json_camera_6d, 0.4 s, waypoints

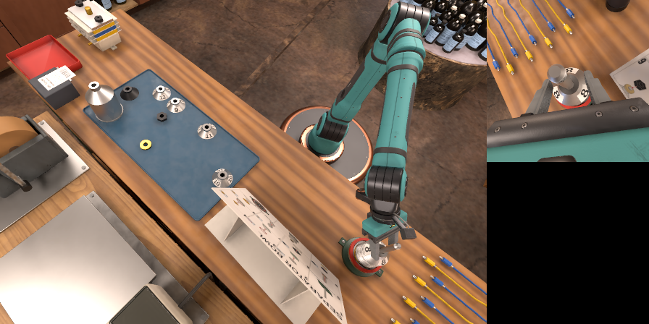R 399 251 735, 21 88 43, -90 35 -26, 54. Base. Camera 874, 8 -46 -88
{"arm": {"position": [0.399, 0.251, 0.735], "rotation": [0.380, 0.329, -0.864, -0.900, 0.347, -0.264], "gripper": 0.054}, "base": [0.000, 0.000, 0.000]}

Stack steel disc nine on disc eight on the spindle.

{"arm": {"position": [0.300, 0.146, 0.781], "rotation": [0.380, 0.327, -0.865, -0.900, 0.347, -0.264], "gripper": 0.054}, "base": [0.000, 0.000, 0.000]}
